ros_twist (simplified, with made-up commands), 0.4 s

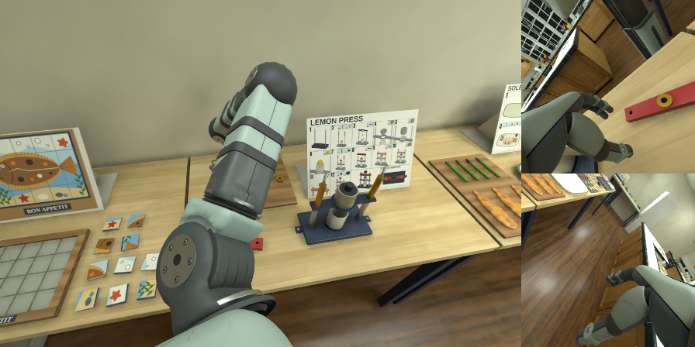R 444 -220 1182, 0 0 -100, 91 -42 0, 81, tips 13 -8 103, 20 86 105, 5 88 106, -9 34 55. L 227 452 970, 0 1 -100, -1 100 1, 54, tips 13 -6 105, 20 -73 105, 5 -72 106, -8 -34 55. Base. Head 65 46. Camera 87 75 1551, 29 63 -72, 91 -42 0

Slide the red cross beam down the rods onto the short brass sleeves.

right_twist: {linear: {x: 0.000, y: 0.000, z: 0.000}, angular: {x: 0.00, y: 0.00, z: 0.00}}
right_gripper: {position: 0.081}
right_thumb: {thumb_x: 0.000, thumb_y: 0.000, thumb_z: 0.000}
right_index: {index_x: 0.000, index_y: 0.000, index_z: 0.000}
right_middle: {middle_x: 0.000, middle_y: 0.000, middle_z: 0.000}
right_ring: {ring_x: 0.000, ring_y: 0.000, ring_z: 0.000}
left_twist: {linear: {x: -0.116, y: -0.023, z: -0.054}, angular: {x: -0.01, y: -0.01, z: -0.70}}
left_gripper: {position: 0.054}
left_thumb: {thumb_x: 0.000, thumb_y: 0.000, thumb_z: 0.000}
left_index: {index_x: 0.000, index_y: 0.000, index_z: 0.000}
left_middle: {middle_x: 0.000, middle_y: 0.000, middle_z: 0.000}
left_ring: {ring_x: 0.000, ring_y: 0.000, ring_z: 0.000}
cmd_vel: {linear: {x: 0.000, y: 0.000}, angular: {z: 0.000}}
head: {pan: 0.00, tilt: 0.00}
